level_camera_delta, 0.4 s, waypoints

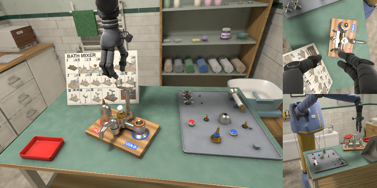R -120 288 648, 0 100 1, -47 1 -88, 49, tips 0 -36 177, 15 35 178, -15 35 178. Base. Camera 552, -3 54 84, 100 6 0

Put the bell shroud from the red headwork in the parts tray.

R438542455499504501499t500500500i500499500m500500500 B500500500
